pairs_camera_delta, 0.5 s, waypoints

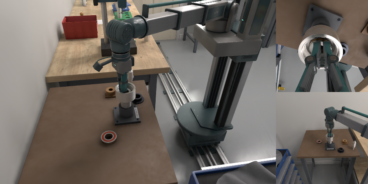R -61 -18 831, 0 81 59, -52 -50 69, 4. Camera 628, 0 -81 -59

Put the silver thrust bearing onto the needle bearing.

position x=-2 y=+4 z=+2 rotation rx=-0.3 ry=-0.3 rz=-0.2 grip=+3
